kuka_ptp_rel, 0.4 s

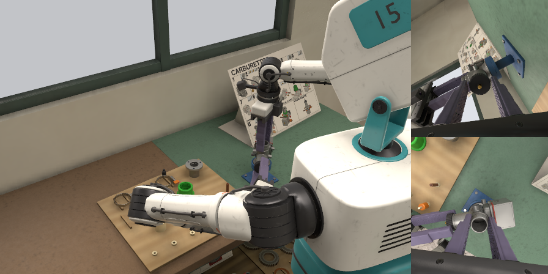R joints 103 6 -105 63 -73 84 -164, 545 -24 141, 0 0 -100, 62 -78 0, 34. L joints 66 37 -121 118 -55 -69 -171, 482 14 102, 85 -53 1, 19 29 -94, 49. Torso joints 388. Base. Camera -437 557 914, 78 -30 -55, -36 -93 1

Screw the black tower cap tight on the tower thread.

R: GRIP(0.0)
L: PTP_REL {A1 -0.57, A2 0.24, A3 0.72, A4 0.22, A5 0.12, A6 0.39, A7 2.26}
